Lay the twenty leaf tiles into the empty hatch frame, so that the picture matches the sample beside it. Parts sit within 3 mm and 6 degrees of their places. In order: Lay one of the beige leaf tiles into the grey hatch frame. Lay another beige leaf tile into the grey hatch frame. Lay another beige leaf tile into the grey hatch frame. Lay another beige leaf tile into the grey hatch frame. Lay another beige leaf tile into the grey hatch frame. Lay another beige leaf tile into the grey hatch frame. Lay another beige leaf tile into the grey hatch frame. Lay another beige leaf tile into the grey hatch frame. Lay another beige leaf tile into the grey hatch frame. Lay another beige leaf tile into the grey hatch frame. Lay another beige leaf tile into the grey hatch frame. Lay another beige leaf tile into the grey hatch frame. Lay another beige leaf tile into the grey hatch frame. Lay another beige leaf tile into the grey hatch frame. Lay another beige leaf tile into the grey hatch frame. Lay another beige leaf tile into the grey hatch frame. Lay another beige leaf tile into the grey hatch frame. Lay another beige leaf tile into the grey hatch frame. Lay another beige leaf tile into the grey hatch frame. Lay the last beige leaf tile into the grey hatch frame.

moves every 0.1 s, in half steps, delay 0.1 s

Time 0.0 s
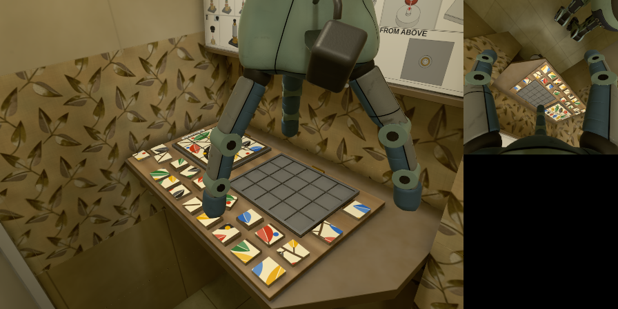C531 R514538308500600500416500554142t500418647i571541647m429541647e435450281

hold
B504500500
B516500500
B531500500
B544500500
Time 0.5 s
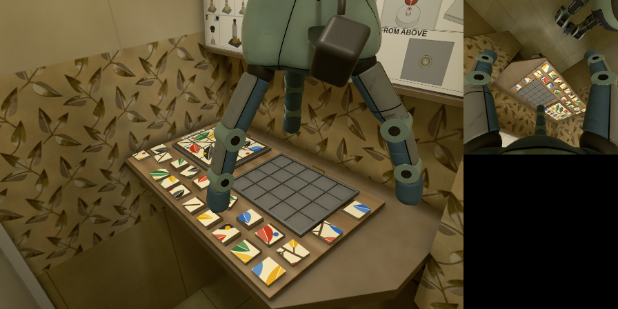C531 R515538311500600501416500554142t500418647i571541647m429541647e437450283

B553500500
B556500501
B555500501
B549500500
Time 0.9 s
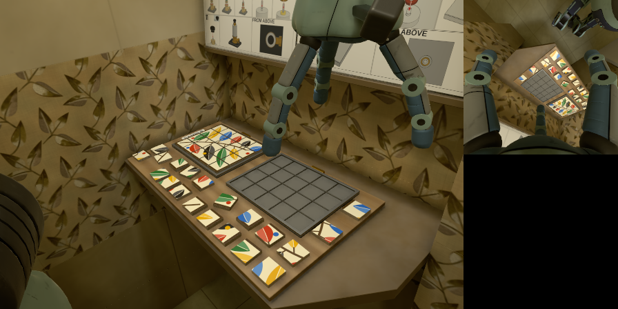C531 R529538332500600500415500553142t500418647i571541647m429541647e449450302

B538500500
B524500500
B509500500
hold
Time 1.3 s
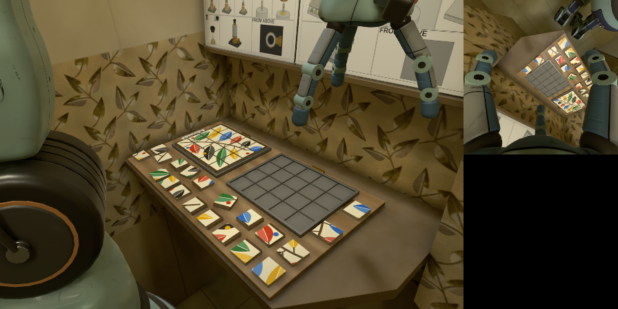C531 R537538345499600500415500553142t500418647i571541647m429541647e458450317

hold
hold
hold
hold
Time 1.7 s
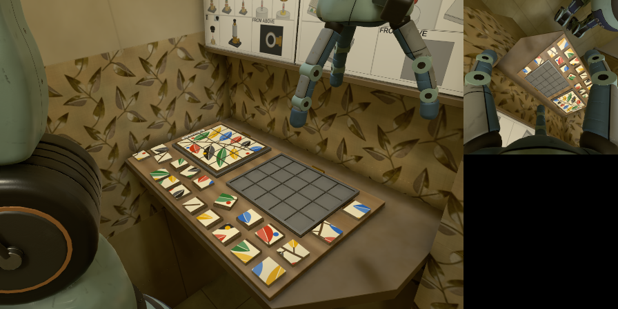C531 R536538343500600500415500553142t500418647i571541647m429541647e458450316

hold
hold
R494508504500506500500t500512500i490494500m510494500
R485518511500514500500
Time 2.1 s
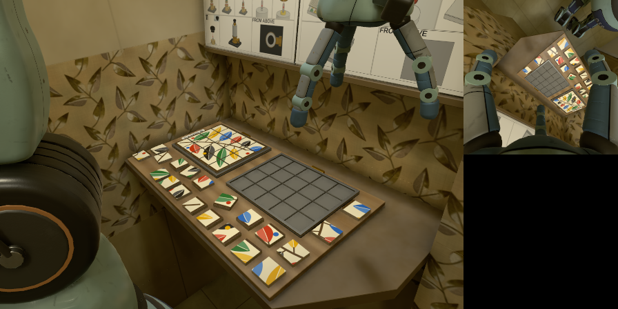C531 R536539344500600500416500555142t500421647i568539647m432539647e458450316

R469534520500528500500t500510499i491495499m509495499
R454550531500542500500t500507499i491495499m509495499
R443564538500552500500t500506500i490495500m510495500
R437572543500560500500t500506500i490494500m510494500
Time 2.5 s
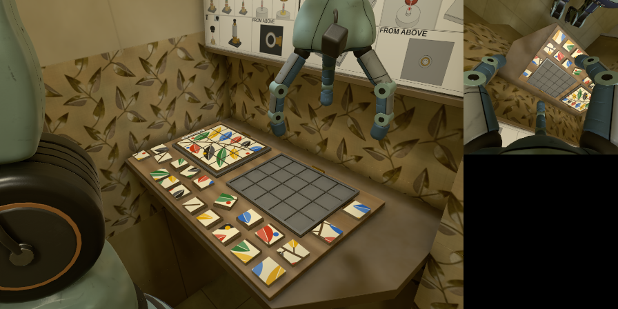C531 R528547349500600500432500573116t500433646i557533646m443533646e457450316

R437572545502562500500t500506500i489494500m511494500
R437572545502560500500t500507500i490494500m510494500
R435574545502560502500t500508500i490494500m510494500
R435574545502562502500t500508500i490494500m510494500
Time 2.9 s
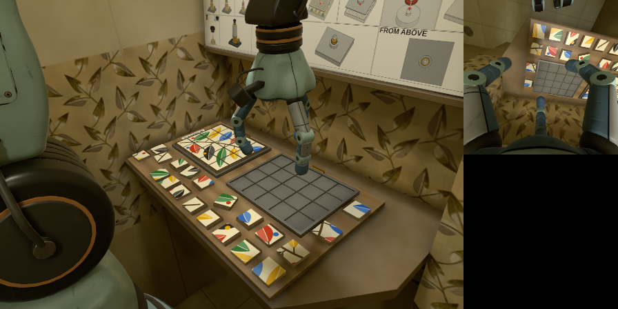C531 R512566360500600500478500597088t500443647i543525647m457525647e459450316

R437574545502562500500t500509500i490494500m510494500
R435574545502562500500t500509500i496497500m504497500
R435574545502562502500t500511500i496497500m504497500
R435574545502562502500t500512500i497498500m503498500
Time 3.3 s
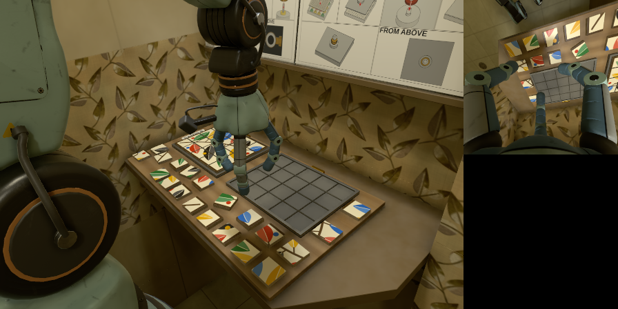C531 R498582369500600500524500597068t500454647i535520647m465520647e466452325

R437572545502560502500t500503500i494497499m506497499
R437572545502560502500t500512497i480489494m520489494
R441568540502556502500t500505499i495497499m505497499
R448560536502548502500t500515497i487493496m513493496
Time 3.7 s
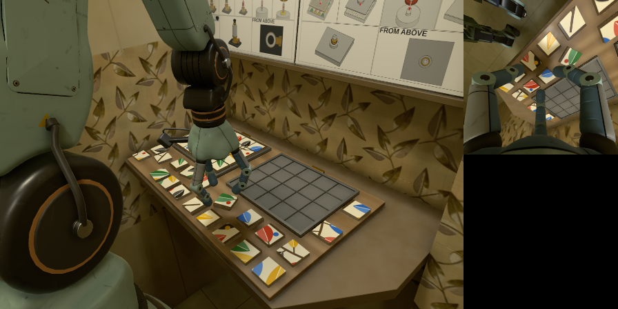C531 R484598379500600500564500577040t500466645i522512644m478512644e470458341

R464542525502534500500t500497502i510506503m490506503
R479524516502520500500
R490514507500510502500t500493502
R498514502
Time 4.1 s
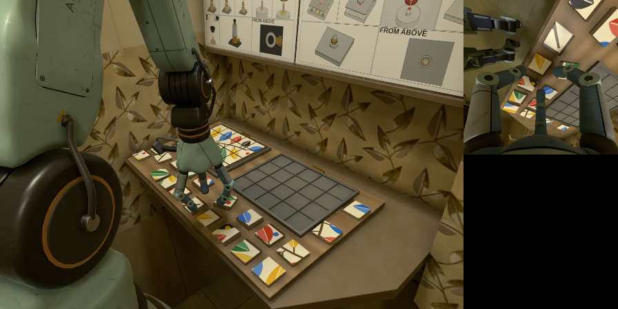C531 R479604382500600500576500565052t500465647i529517646m471517646e471461348

R502510500
hold
R500502500
hold
R500500500
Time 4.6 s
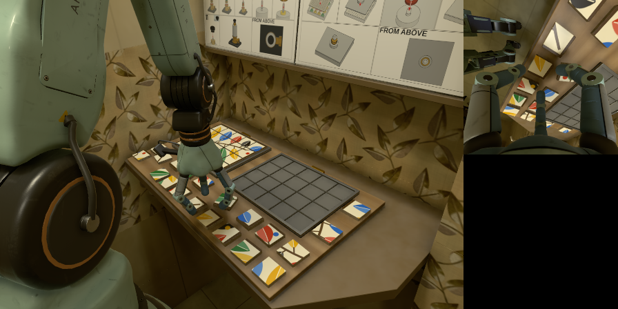C531 R479606382499600500577500564057t500464647i531518647m469518647e472463351

hold
hold
hold
R502512500
R502524498
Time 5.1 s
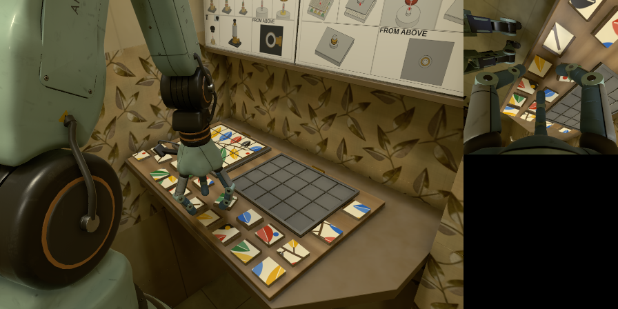C531 R479606382499600500577500564057t500464647i531518647m469518647e472463351

R502530500502500498500
R502530500
R500526500
R500522500
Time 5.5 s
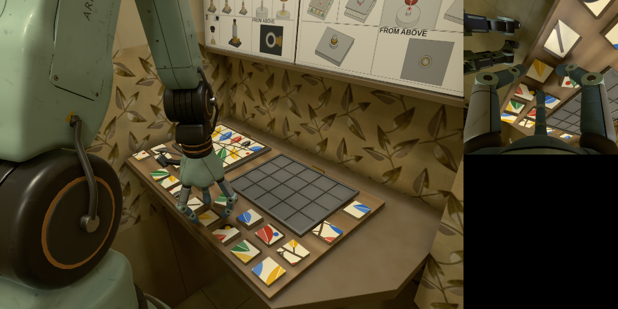C531 R479613382500600501577499564057t500464647i531518647m469518647e474467357

R500518500
R500512500
R500506498
R500504500
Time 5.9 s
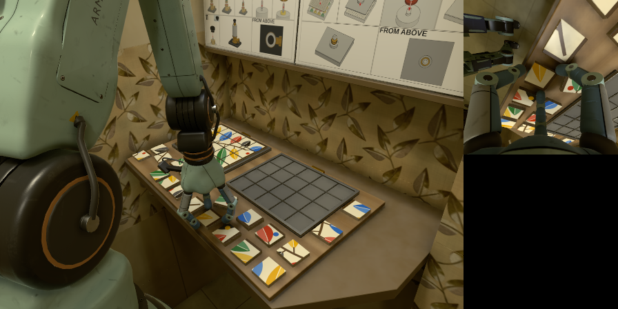C531 R479616382500600501577499564057t500464647i531518647m469518647e475469360

hold
hold
hold
Rt500511500i490494500m510494500
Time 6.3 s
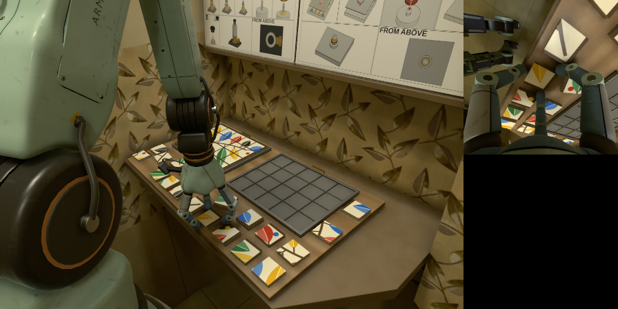C531 R479616382500600501577499564057t500464647i531518647m469518647e475470360

Rt500504499i495497499m505497499
Rt500508498i490494497m511494497
R500502498t500510495i485492493m516491493
R500496500t500512496i484492494m516492494
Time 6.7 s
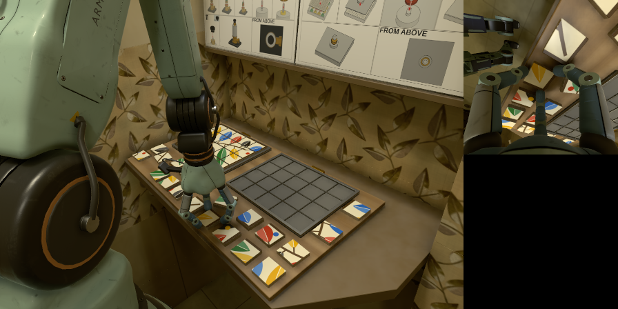C531 R479616382500600501577499564047t500469646i528515646m472516647e475470360

R500486500i484493494m516492494
R504478504500496500500t500510497
R513474513500490500500
R530472532502474500500
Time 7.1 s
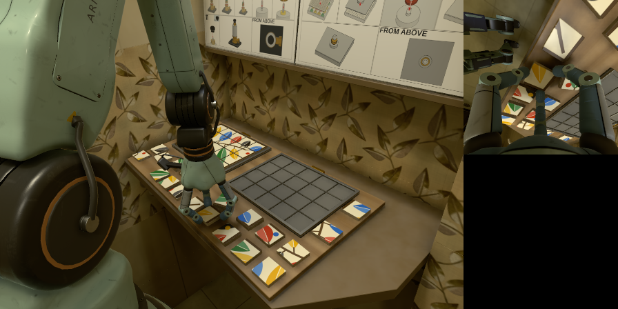C531 R481612384500600501574499567046t500471646i527515646m472515646e474467357

R550472555504452500500
R567474573506436498500
R578476587506426496500
R583480590506422494500
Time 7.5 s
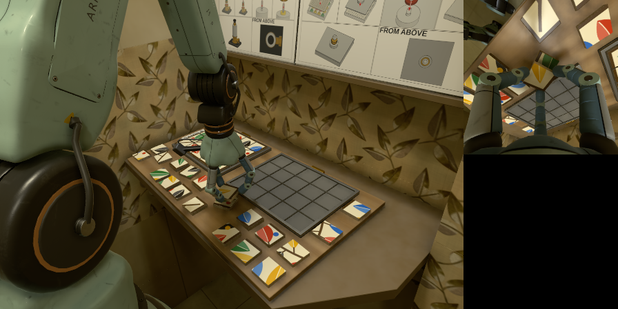C531 R492607396500600505545496589046t500470646i527515646m472515646e477467356

R585486590506420494500
R585492592507420491500
R585500592507420489500
R580506586507422489500
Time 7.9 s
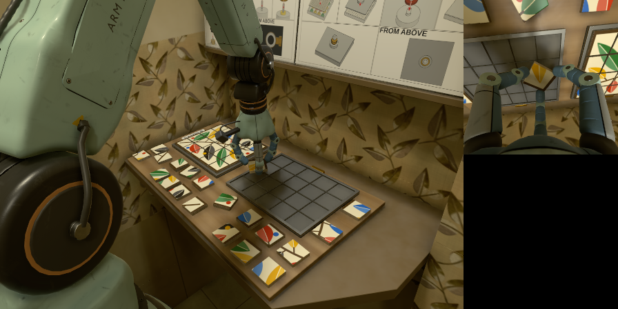C531 R513604420501599510478490597046t500471646i527515646m472515646e486476363

R572512579505430490500
R557516562505446492500t500509497m517493494
R535520540504466494500
R517520519502482496500
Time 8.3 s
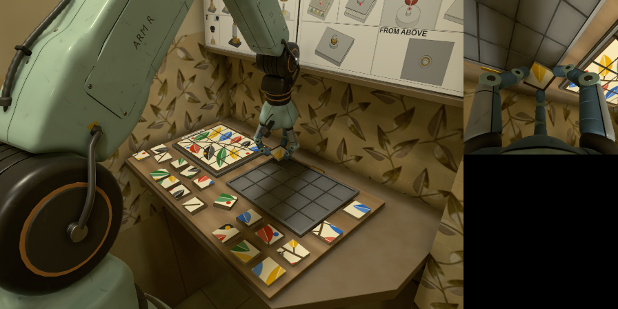C531 R525607433501599513443490581046t500470646i527515646m472515646e491485369

R506516506502492498500
R500508502
R498504500
hold
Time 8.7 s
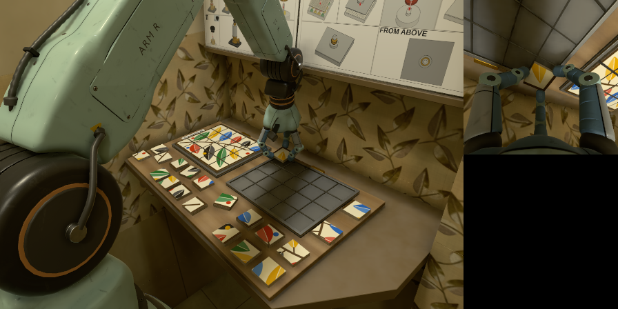C531 R526610434502599514438490578046t500470646i527515646m472515646e493488371

R500502500
hold
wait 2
R498502500i483494494m517493494
R498504502500500502500
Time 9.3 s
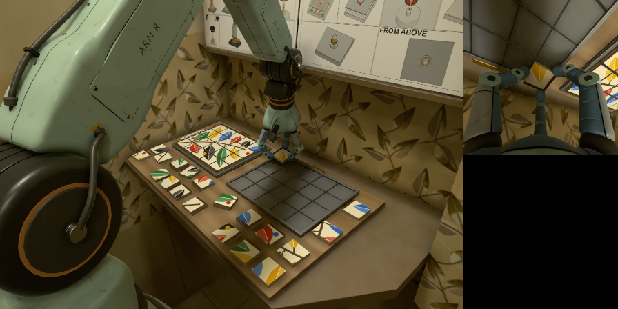C531 R526610434502599514438490578046t500470646i527515646m472515646e493488371

R498506502
R498508502500500502500
R498510502
R500510502
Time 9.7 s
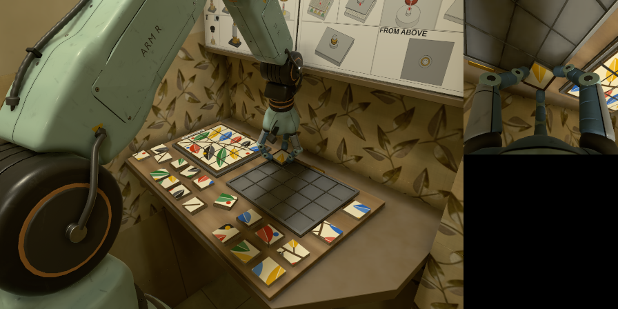C531 R525612435500599514438489578046t500471646i527515646m472515646e494489372

R500508500
R500506500
hold
hold
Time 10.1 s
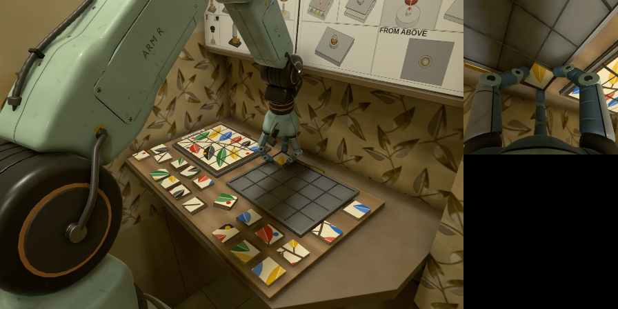C531 R525613435500599515438489578046t500471646i527515646m472515646e494491372

hold
Rt500505499i491497498m509497498
Rt500501500i499500500m501500500
Rt500498500i502501500m498501500
Rt500496500i503502500m497502500
hold
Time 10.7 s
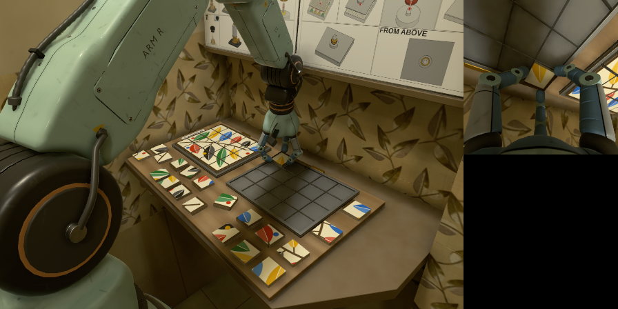C531 R525613435500599515438489578051t500468646i530516646m470517647e494491372

Rm499501500
Rt500498500
Ri501501500
R500496500t500498501
R500490500
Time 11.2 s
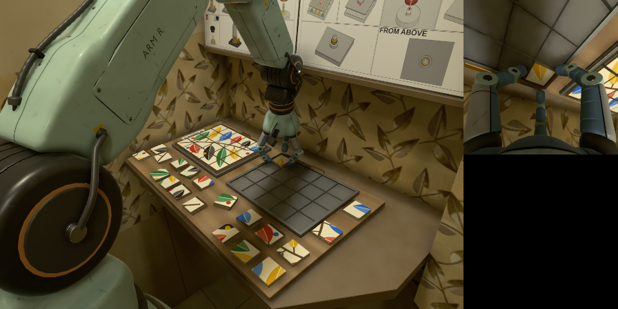C531 R525613435500599515438489578055t500465646i531518647m469518647e494491372

R502482494
R505476484498500500500
R518474465
R534480443496502500500
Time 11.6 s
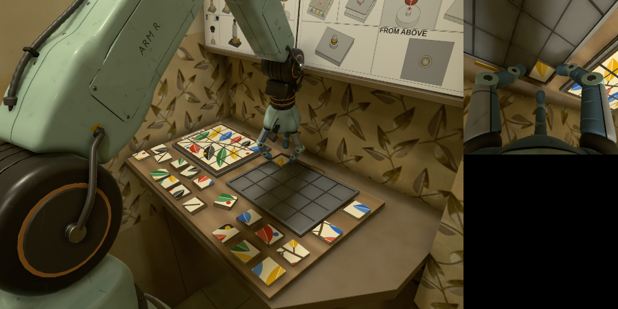C531 R527609431500599514438489578056t500464647i532518647m469518647e494486369

R549484426494502500500
R556488414492500501500
R562490407492500501500
R562494407492500501500
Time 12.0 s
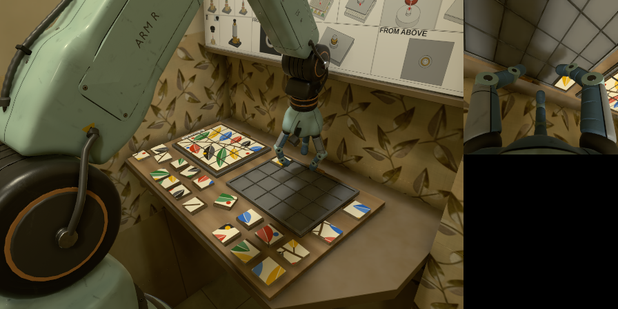C531 R537606415500600510439492579056t500464647i532518647m469518647e497483363

R561500405492500501500
R559506406490502501500
R556510410490502501500
R550514420492500499500
